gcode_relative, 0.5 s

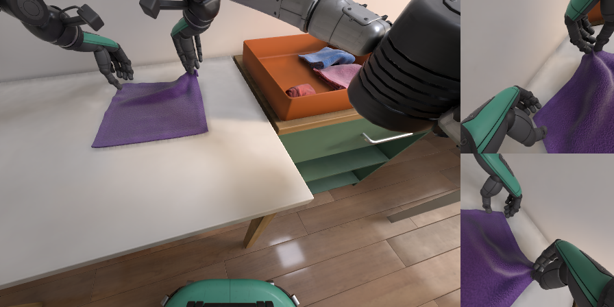R 723 117 854, 4 2 -100, 78 62 4, 0, tips 15 40 124, 16 57 125, 4 53 126, -13 48 122, -27 50 109. L 699 309 833, 2 -1 -100, -99 13 -2, 36, tips 14 -21 124, 22 -72 126, 4 -71 126, -13 -72 122, -27 -74 109. Base. Head 0 32. Camera 245 0 1088, 59 0 -80, 0 -100 0

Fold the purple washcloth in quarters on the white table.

T1 G91 G1 X9.2 Y-1.1 Z-2.3 A0.0 B0.2 C-0.8 S0.0
T2 G91 G1 X-1.4 Y-0.5 Z-8.8 A0.0 B0.0 C-0.3 S35.6
T2 M100 (thumb) 1.4 -1.3 -0.4
T2 M100 (index) -1.1 0.5 -1.1
